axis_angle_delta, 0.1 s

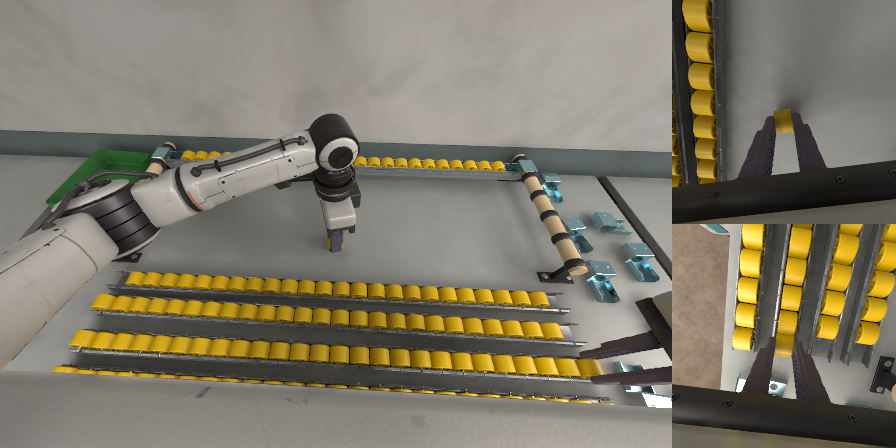R 223 -417 46, 0 9 -100, 100 0 0, 24. L 450 22 33, 0 0 -100, 97 25 0, 24. Base. Head 3 54. Camera 143 4 526, 58 3 -81, 5 -100 0

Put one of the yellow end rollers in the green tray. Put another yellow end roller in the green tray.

right position: 0.2 0.1 2.0; gripper: 0.0
left position: 0.1 0.4 2.0; rotation: -0.02 -0.01 -1.00 0.2; gripper: 0.0
base: 0.0 0.0 0.0
head: 0.1 0.0
